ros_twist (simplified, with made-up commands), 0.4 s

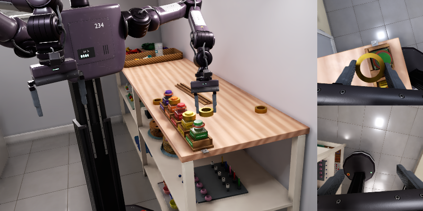R 463 -216 360, 0 0 -100, 0 -100 0, 110. L 361 348 150, 28 -19 -94, -56 -83 0, 57. Base. Camera 1283 -353 639, -82 44 -36, 50 86 -10

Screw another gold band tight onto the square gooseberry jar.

right_twist: {linear: {x: 0.001, y: -0.001, z: -0.001}, angular: {x: 0.00, y: 0.00, z: 0.00}}
right_gripper: {position: 0.110}
left_twist: {linear: {x: -0.018, y: -0.078, z: -0.069}, angular: {x: 0.00, y: 0.00, z: -0.32}}
left_gripper: {position: 0.047}
cmd_vel: {linear: {x: 0.000, y: 0.000}, angular: {z: 0.000}}
